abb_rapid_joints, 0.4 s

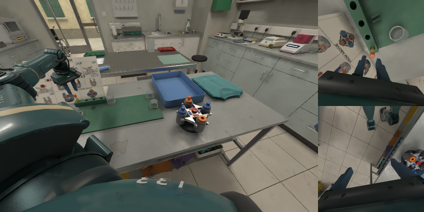R joints 137 46 -107 109 -54 97 -120, 370 -190 332, 0 0 -100, 0 100 0, 110. L joints 93 91 -91 45 -101 86 -123, 249 807 129, -4 18 -98, -97 -23 0, 29. Torso joints 310. Base. Head 35 41. Camera 98 48 487, 62 43 -66, 57 -82 0
T_ROB_R: MoveAbsJ [137.5,46.1,-107.0,108.8,-53.9,97.4,-119.9], vmax, fine, tool0;
T_ROB_R: g_MoveTo 110.0;
T_ROB_L: MoveAbsJ [93.3,91.0,-91.1,44.8,-100.6,85.6,-122.6], vmax, fine, tool0;
T_ROB_L: g_MoveTo 29.2;
Set_torso [310.3];
Set_base [0.0,0.0,0.0];
Set_head [35.0,40.9];

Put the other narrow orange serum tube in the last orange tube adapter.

T_ROB_L: MoveAbsJ [90.2,91.8,-93.8,45.9,-96.0,81.2,-121.7], vmax, fine, tool0;
Set_base [0.1,0.0,0.0];
Set_head [34.9,40.9];
